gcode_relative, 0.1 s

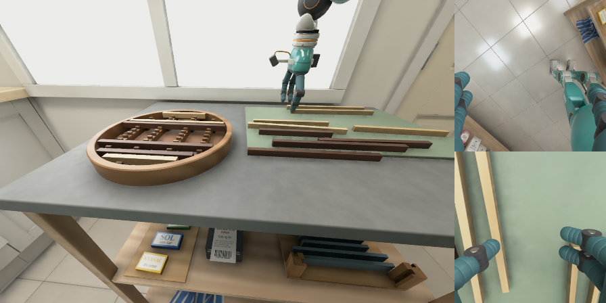R 370 -558 67, 6 -8 -100, 63 -77 10, 64, tips 0 -42 141, 12 40 142, -12 39 142. L 321 403 312, 0 -1 -100, 0 -100 1, 126, tips 0 75 145, 12 -74 147, -12 -74 147. Base. Head -46 33. Camera 170 -64 196, 59 -61 -54, -72 -70 0

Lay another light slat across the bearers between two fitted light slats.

T1 G91 G1 X-2.9 Y4.3 Z-0.7 A0.5 B0.5 C-0.2 S44.2
T1 M100 (thumb) 0.0 6.0 -3.5
T1 M100 (index) 0.0 -3.7 0.0
T1 M100 (middle) 0.0 -3.8 -0.2
